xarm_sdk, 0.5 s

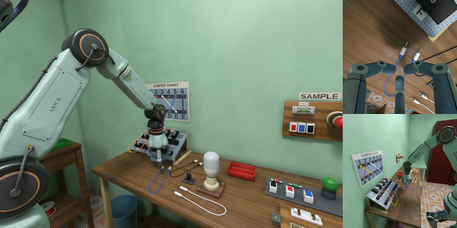R 439 -53 49, 3 -1 -100, 15 -99 2, 18, tips 0 -17 133, 15 8 132, -15 8 132. Base. Camera -100 -491 418, 82 55 -19, 55 -84 -5
arm.set_servo_cartesian([438.8, -52.7, 49.3, 179.1, -1.5, 8.4])
arm.set_gripper_position(107)
arm.move_thumb(0.0, -17.1, 132.8)
arm.move_index(14.7, 8.2, 132.3)
arm.move_middle(-14.6, 8.3, 132.5)
base.move(0.0, 0.0, 0.0)

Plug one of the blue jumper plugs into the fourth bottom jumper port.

arm.set_servo_cartesian([436.8, -54.4, 37.1, 180.0, -1.2, 8.8])
arm.move_thumb(0.0, -17.2, 132.9)
arm.move_index(14.8, 8.2, 132.3)
arm.move_middle(-14.7, 8.1, 132.2)
base.move(0.2, 0.0, 0.0)
